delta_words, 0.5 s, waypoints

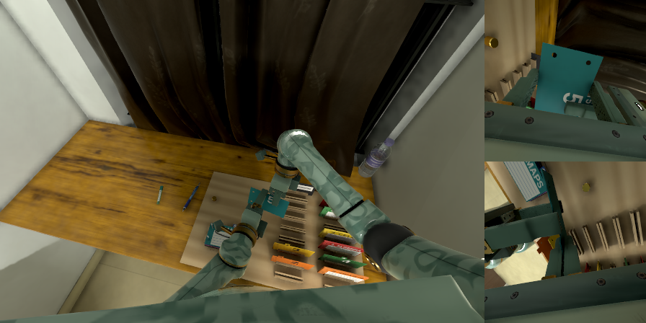R 105 609 302, -13 95 -28, 40 30 87, 1. L 62 627 307, 40 30 86, 12 -95 27, 75. Base. Camera 1541, 0 80 60, 100 0 0

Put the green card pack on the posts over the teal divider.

R right 1 up 1 open 19 L left 1 near 1 tipaway 0 close 3
